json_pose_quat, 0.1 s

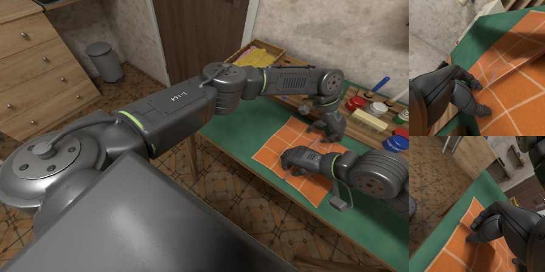R 401 -67 815, 11 3 -99, 16 99 5, 15, tips 13 18 107, 17 43 105, 3 48 105, -10 53 102, -23 54 92. L 574 -119 814, 6 -2 -100, 16 99 -1, 43, tips 13 -2 105, 18 -52 107, 4 -62 105, -11 -63 102, -23 -64 92. Base. Head 34 57. Camera 109 36 1281, 45 31 -84, 57 -82 0
{"right": {"position": [0.401, -0.067, 0.815], "rotation": [0.055, 0.082, 0.995, 0.019], "gripper": 0.015, "thumb": [0.013, 0.018, 0.107], "index": [0.017, 0.043, 0.105], "middle": [0.003, 0.048, 0.105], "ring": [-0.010, 0.053, 0.102], "little": [-0.023, 0.054, 0.092]}, "left": {"position": [0.574, -0.119, 0.814], "rotation": [0.032, 0.079, 0.996, -0.009], "gripper": 0.043, "thumb": [0.013, -0.002, 0.105], "index": [0.018, -0.052, 0.107], "middle": [0.004, -0.062, 0.105], "ring": [-0.011, -0.063, 0.102], "little": [-0.023, -0.064, 0.092]}, "base": [0.000, 0.000, 0.000], "head": [0.601, 0.999]}

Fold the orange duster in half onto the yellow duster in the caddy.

{"right": {"position": [0.402, -0.065, 0.811], "rotation": [0.054, 0.082, 0.995, 0.024], "gripper": 0.001, "thumb": [0.016, 0.032, 0.105], "index": [0.017, 0.044, 0.105]}, "left": {"position": [0.575, -0.115, 0.810], "rotation": [0.032, 0.079, 0.996, -0.013], "gripper": 0.040, "index": [0.018, -0.046, 0.105], "middle": [0.004, -0.063, 0.105], "ring": [-0.011, -0.062, 0.102], "little": [-0.023, -0.065, 0.092]}}
